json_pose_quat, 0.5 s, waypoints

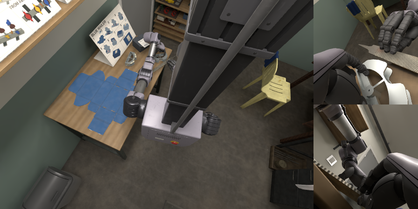R 650 76 839, 61 79 -6, -1 9 100, 0, tips 15 39 124, 21 53 125, 5 54 125, -11 54 121, -29 50 109. L 704 167 855, 1 0 -100, -45 90 0, 52, tips 14 1 126, 24 -89 127, 5 -44 73, -11 -40 65, -27 -38 58. Base. Camera -300 98 1940, 43 -1 -90, 20 -97 10
{"right": {"position": [0.650, 0.076, 0.839], "rotation": [0.241, 0.212, 0.698, 0.640], "gripper": 0.000, "thumb": [0.015, 0.039, 0.124], "index": [0.021, 0.053, 0.125], "middle": [0.005, 0.054, 0.125], "ring": [-0.011, 0.054, 0.121], "little": [-0.029, 0.050, 0.109]}, "left": {"position": [0.704, 0.167, 0.855], "rotation": [0.004, -0.229, 0.973, -0.001], "gripper": 0.052, "thumb": [0.014, 0.001, 0.126], "index": [0.024, -0.089, 0.127], "middle": [0.005, -0.044, 0.073], "ring": [-0.011, -0.040, 0.065], "little": [-0.027, -0.038, 0.058]}, "base": [0.000, 0.000, 0.000]}

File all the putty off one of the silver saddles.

{"right": {"position": [0.663, 0.064, 0.885], "rotation": [0.216, 0.234, 0.703, 0.635], "thumb": [0.022, 0.074, 0.105], "index": [0.019, 0.032, 0.114], "middle": [0.005, 0.041, 0.118], "ring": [-0.011, 0.051, 0.120]}, "left": {"position": [0.710, 0.167, 0.850], "rotation": [0.007, -0.369, 0.929, -0.010], "gripper": 0.061, "thumb": [0.015, 0.004, 0.125], "index": [0.025, -0.097, 0.126]}}
